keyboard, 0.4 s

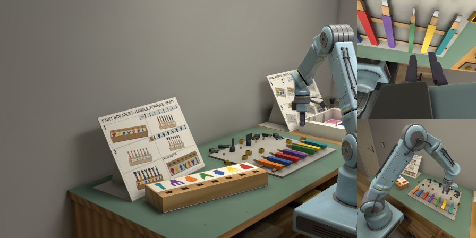R 524 541 1963, 6 100 -8, 36 5 93, 23. Base. Camera 1526, 0 26 97, 100 0 0

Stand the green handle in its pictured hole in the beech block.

> a5 f7 w2 k1 e26 l5
